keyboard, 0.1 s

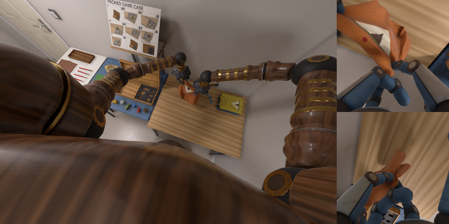R 260 848 516, 8 97 22, -69 21 -70, 5, tips 0 -10 178, 140 0 161, -2 14 180, 26 0 113. L 141 850 632, 22 97 9, -68 22 -70, 2, tips 0 8 178, -26 0 114, 2 -13 179, -140 0 160. Base. Head 18 69. Camera 1126, 0 93 36, 100 0 0

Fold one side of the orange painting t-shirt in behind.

R> d7 w19 i1 q3 l1 x5 L> d1 w12 i1 q3 l1 x2
